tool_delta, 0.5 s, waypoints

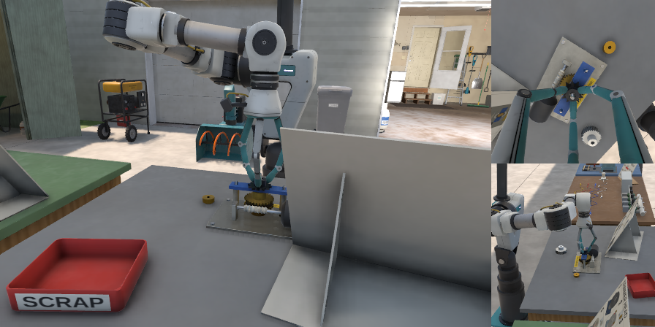R 39 247 649, 0 100 0, 22 0 98, 24, tips 0 -20 199, 15 9 199, -16 10 199. Base. Camera 340, 1 31 95, 100 -3 0

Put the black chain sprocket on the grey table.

R500500473500500500486t500506498i491494497m510494497 B500500500
